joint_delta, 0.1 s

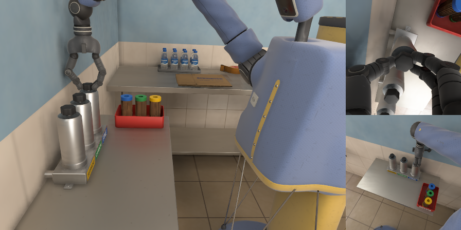R joints 143 21 -137 99 -59 44 -29, 772 -151 233, 0 0 -100, -99 -16 0, 30, tips 0 -27 176, 15 25 177, -15 25 177. Torso joints 464. Base. Camera 583 807 511, -13 -91 -39, -99 12 5

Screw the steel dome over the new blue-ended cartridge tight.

R477517542493446484736485t500527489i500479493m500481493 B500500500
